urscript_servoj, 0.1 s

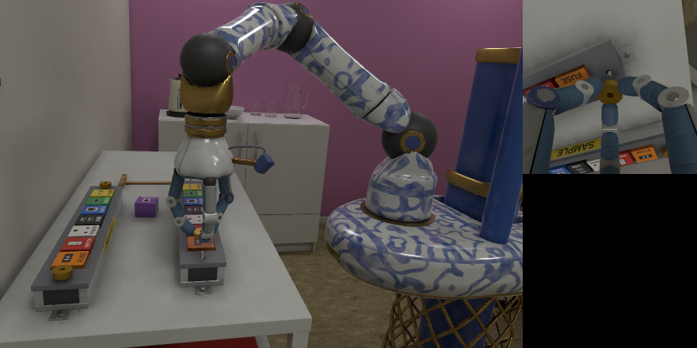R joints 27 51 73 95 129 -74 -158, 516 151 953, 0 -1 -100, 84 55 0, 20, tips 0 -17 147, 15 9 147, -17 10 147. Torso joints 509. Base. Camera 601 730 1214, -28 -92 -28, -96 27 6
servoj([0.4782, 0.8817, 1.2689, 1.6618, 2.2559, -1.2883, -2.7493])
rq_move(218)
set_thumb([0.000, -0.017, 0.147])
set_index([0.015, 0.009, 0.147])
set_middle([-0.017, 0.010, 0.147])
set_torso([0.509])
set_base([0.000, 0.000, 0.0000])

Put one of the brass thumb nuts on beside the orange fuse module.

servoj([0.4751, 0.8854, 1.2656, 1.6619, 2.2548, -1.2868, -2.7466])
rq_move(244)
set_thumb([0.000, -0.010, 0.144])
set_index([0.006, 0.003, 0.143])
set_middle([-0.008, 0.004, 0.143])
